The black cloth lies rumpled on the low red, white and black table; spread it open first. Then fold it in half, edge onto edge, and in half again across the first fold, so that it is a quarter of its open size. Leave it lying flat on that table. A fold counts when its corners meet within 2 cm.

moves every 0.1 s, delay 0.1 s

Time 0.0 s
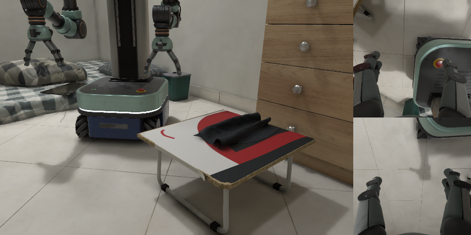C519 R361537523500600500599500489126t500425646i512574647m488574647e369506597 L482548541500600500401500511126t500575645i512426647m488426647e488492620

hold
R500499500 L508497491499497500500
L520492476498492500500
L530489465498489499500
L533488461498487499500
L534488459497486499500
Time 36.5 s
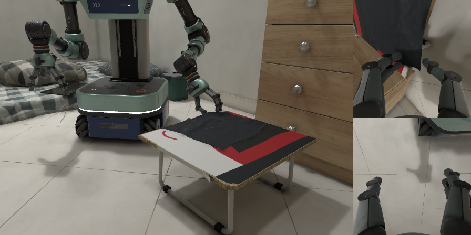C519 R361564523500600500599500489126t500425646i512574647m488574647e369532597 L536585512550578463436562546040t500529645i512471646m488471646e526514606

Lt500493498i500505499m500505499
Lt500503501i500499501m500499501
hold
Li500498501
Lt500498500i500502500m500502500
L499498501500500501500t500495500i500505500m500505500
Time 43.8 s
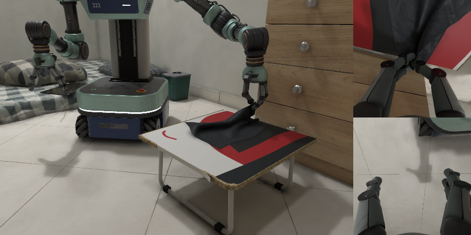C519 R361564523500600500599500489126t500425646i512574647m488574647e369532597 L567566484514599505422508562000t500504646i512498647m488499646e551498559

L479487520497500496500
L477490521497500496500
L477493522497501495500
L477495522496501495500
L477498522495500496500
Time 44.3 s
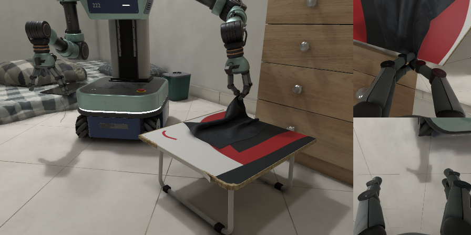C519 R361564523500600500599500489126t500425646i512574647m488574647e369532597 L555562495523597498424519562000t500504646i512498647m488499646e561482569

L477501521495500496500
L478504520495500495500
L479505519495501495500
L481507517495501496500
L482508516495500497500
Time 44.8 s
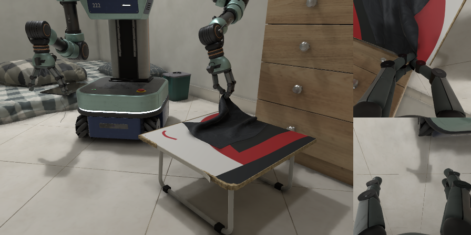C519 R361564523500600500599500489126t500425646i512574647m488574647e369532597 L544565505531594489427531561000t500504646i512499647m488499646e563477573

L484509515495500496500
L486509513496501496500
L491506508
L497501502499500499500
hold
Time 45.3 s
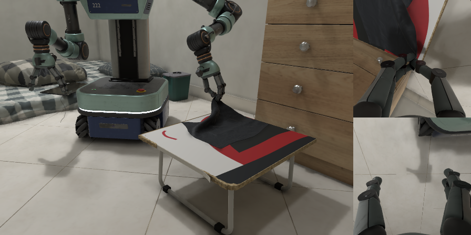C519 R361564523500600500599500489126t500425646i512574647m488574647e369532597 L539568510535592484429538559000t500504646i512499647m488499646e557489583

hold
hold
L501498500
L508493495502500501500
L515488489504500503500
L519485486505500503500
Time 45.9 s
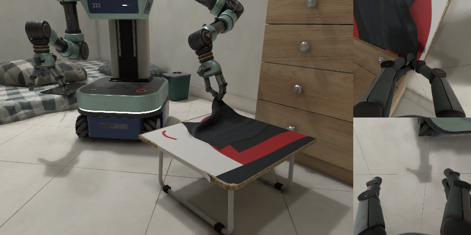C519 R361564523500600500599500489126t500425646i512574647m488574647e369532597 L542566507534593486428535560000t500504646i512499647m488499646e561481577

L519486486505500503500
L520487484505500504500
L520489483505500504500
L521490482505500504500
L522493482504500504500
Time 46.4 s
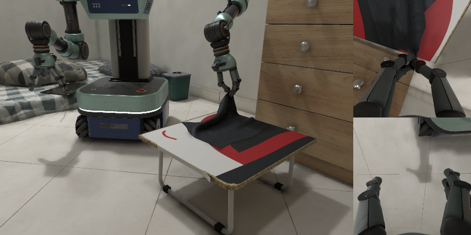C519 R361564523500600500599500489126t500425646i512574647m488574647e369532597 L553560499527596495426524563000t500504646i512499647m488499646e565467566

L522495482504500504500
L521498482505499504500
L520501482504499504500
L520505482504500504500
L521507483503500504500
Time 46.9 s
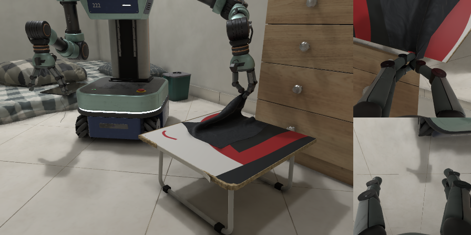C519 R361564523500600500599500489126t500425646i512574647m488574647e369532597 L564561489519598503424513564000t500504646i512499647m488499646e558488565

L518510483503500504500
L516513485502500503500
L514517487501500503500
L513518489500500503500
L511519490500500503500
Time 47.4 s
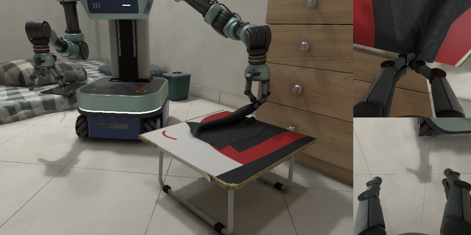C519 R361564523500600500599500489126t500425646i512574647m488574647e369532597 L572569482511599507423504564000t500504645i512499647m488499646e548500554

L508520492499500503500
L507520493498500503500
L506519495497500503500
L504518496498500502500
L502511497
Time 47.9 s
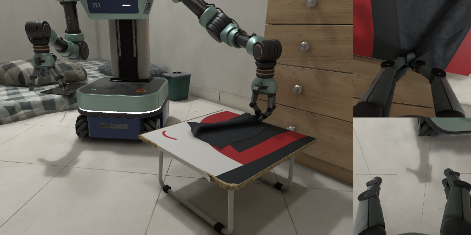C519 R361564523500600500599500489126t500425646i512574647m488574647e369532598 L575580478505600505423501564000t500504645i512499647m488499646e542503546

L500503499499500500500
hold
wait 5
Lt500478486i500518489m500517491
Lt500491493i500506494m500505496
Lt500507499i500491499m500490500
